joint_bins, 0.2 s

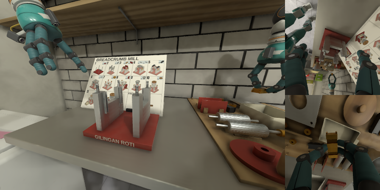R joints 69 108 -66 88 -70 84 9, 366 -576 127, 1 4 -100, -98 20 0, 21, tips 0 -19 145, 12 18 146, -12 18 146. L joints 92 42 -49 68 -75 98 33, 532 68 196, -13 -41 -90, 96 -28 -1, 126, tips 0 75 146, 12 -74 147, -12 -74 147. Torso joints 481. Base. Head -20 14. Camera 196 -32 186, 91 -33 -24, -34 -94 0

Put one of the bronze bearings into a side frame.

135 119 139 149 121 137 142 12 128 128 128 128 128 128 128 128 128 128 128 128 128 128 128 128 254 128 128 128 128 128 128 128 128 128 128 128 128 128 128 128
